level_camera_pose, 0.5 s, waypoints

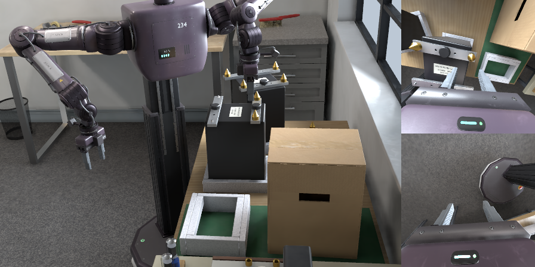R -453 900 1600, 1 100 0, 47 0 88, 70. L 132 684 1637, -1 100 0, -2 0 -100, 50. Base. Camera 1790, -3 45 89, 100 7 0
R387725650501600500547500588070 L533671659499600500498500400050 B500500500

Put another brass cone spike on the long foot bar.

L566700661499600498555499416050
